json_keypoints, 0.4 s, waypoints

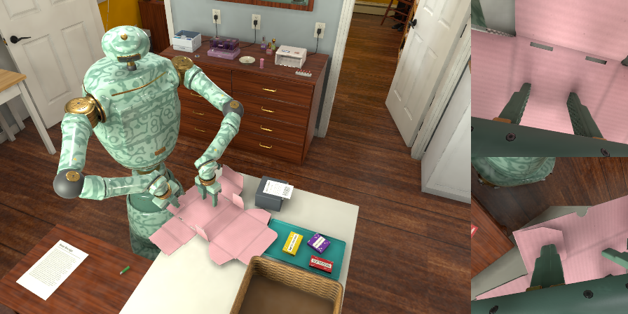R 376 -106 21, -1 37 -93, -2 93 37, 0. L 456 9 15, 0 0 -100, 100 3 0, 54. Base. Camera 1188 -603 1088, -52 55 -66, 73 68 -1
{"right": {"points": [376.8, -150.5, 133.0, 375.7, -115.7, 17.7, 375.3, -97.1, 25.1]}, "left": {"points": [456.5, 8.6, 134.8, 493.3, 10.1, 14.7, 419.4, 7.7, 14.8]}, "base": [0.0, 0.0, 0.000]}

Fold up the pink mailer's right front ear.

{"right": {"points": [378.9, -159.0, 147.6, 377.7, -124.7, 32.2, 377.3, -106.1, 39.5]}, "left": {"points": [458.1, 8.8, 122.4, 494.1, 10.2, 2.0, 419.3, 7.6, 2.8]}, "base": [0.0, 0.2, 0.000]}
